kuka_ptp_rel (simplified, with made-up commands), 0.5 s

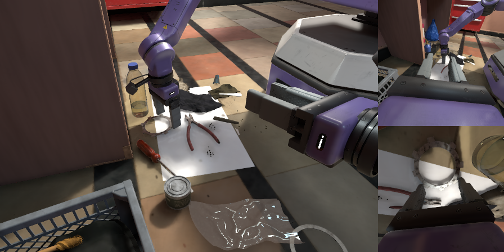R joints 83 9 45 50 102 66 0, 575 -150 21, -8 -3 -100, 26 -97 0, 82. L joints 115 52 19 90 65 -77 55, 528 221 277, 23 -97 -10, -97 -22 -10, 40. Torso joints 71. Camera 739 460 454, -29 -75 -60, -93 37 -1

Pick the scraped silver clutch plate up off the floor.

R: PTP_REL {A1 -0.98, A2 -3.72, A3 0.91, A4 -3.50, A5 1.79, A6 4.32, A7 9.15}
R: GRIP(77.4)
